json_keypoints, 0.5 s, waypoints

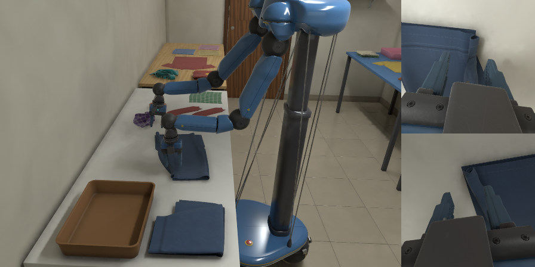R 640 -167 86, 10 0 -99, -99 -4 -10, 50. L 511 245 79, -7 0 -100, 100 -5 -7, 56. Base. Camera 390 1632 950, 0 -89 -45, -100 0 2
{"right": {"points": [627.4, -167.0, 205.4, 674.5, -165.9, 89.5, 604.7, -168.9, 82.4]}, "left": {"points": [518.9, 244.6, 198.8, 548.3, 242.8, 76.5, 472.8, 246.3, 81.7]}, "base": [0.0, 0.0, 0.000]}

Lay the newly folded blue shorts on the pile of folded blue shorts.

{"right": {"points": [592.8, -140.5, 223.2, 639.7, -123.4, 107.2, 568.6, -156.5, 100.3]}, "left": {"points": [505.8, 218.0, 218.5, 535.0, 202.6, 96.6, 463.9, 236.3, 100.8]}}
